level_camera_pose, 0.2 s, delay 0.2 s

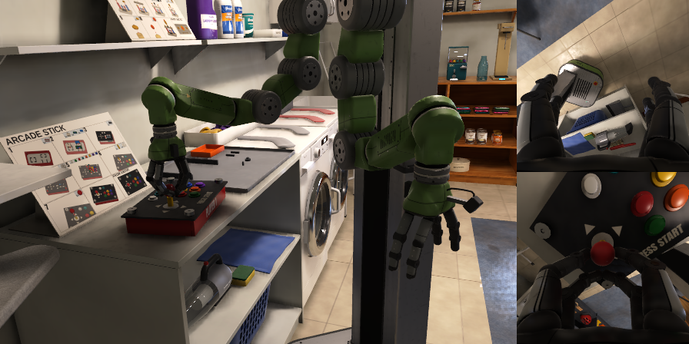R -248 372 1078, 0 100 0, 80 0 60, 28, tips 18 -22 146, 18 22 147, -18 6 142, -18 -8 142. L 298 402 733, 0 100 0, -79 0 -62, 126, tips 18 74 147, 18 -74 147, -18 -74 147, -18 74 147. Base. Camera 477, -1 29 96, 100 5 0
R438593520500600500580500560028t500500500i500500500m500500500r500500500 L575600433500600500421500438126t500500500i500500500m500500500r500500500 B500500500

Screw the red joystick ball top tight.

R434593519500600500597500475013t500513496i500481493m500496498r500504500
